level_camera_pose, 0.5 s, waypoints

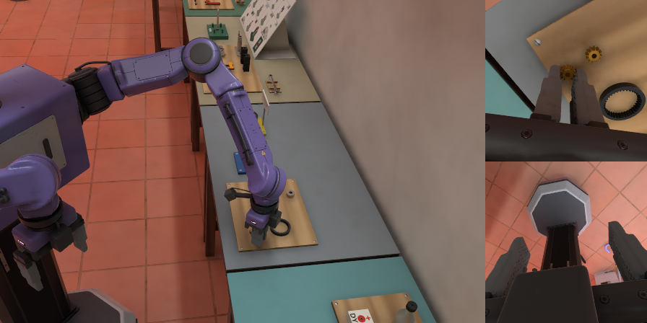R -294 712 508, 0 100 0, -53 0 -85, 94. L 108 931 770, 0 100 0, 48 0 88, 16. Camera 956, 5 65 75, 100 -7 0
R427678377500600500447500415094 L527733442500600500548500588016

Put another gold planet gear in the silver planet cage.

R426678377500600500446500416094 L528720461500600500531500595009
